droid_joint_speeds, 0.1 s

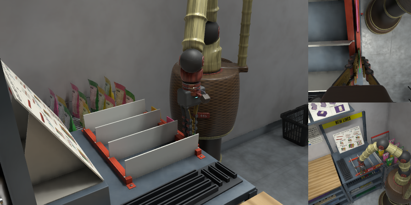R joints 6 12 40 97 1 31 132, 526 -50 53, 0 1 -100, -65 76 1, 10. Torso joints 259. Base. Camera 1493 -22 600, -90 -15 -40, -15 99 -3

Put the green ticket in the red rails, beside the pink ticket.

[0.00, 0.00, 0.00, 0.00, 0.00, 0.00, 0.00, 0.87, 0.000, 0.000, 0.000, 0.00]
